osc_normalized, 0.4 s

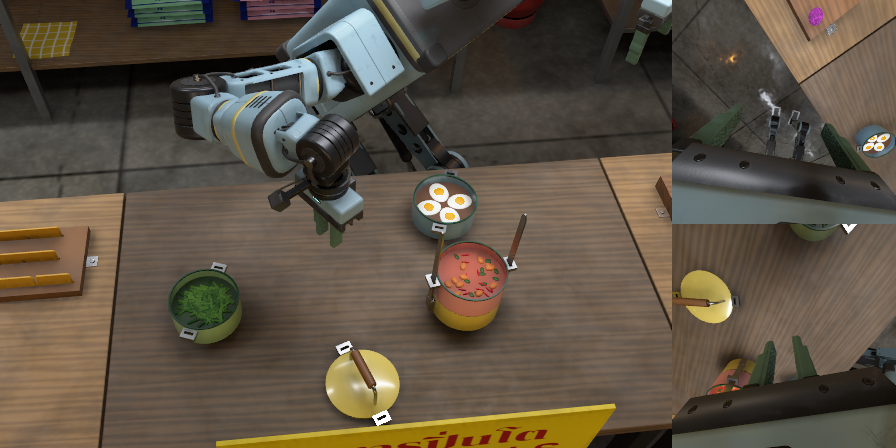R 328 -559 178, 1 0 -100, -100 9 -1, 24. L 506 130 271, 0 0 -100, 0 -100 0, 110. Camera 834 -1085 1151, -42 45 -79, 73 68 0

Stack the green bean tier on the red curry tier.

[-0.358, -0.444, -0.166, 0.000, -0.003, 0.299, 0.56, 0.000, -0.001, 0.000, 0.000, 0.000, 0.000, -1.00]
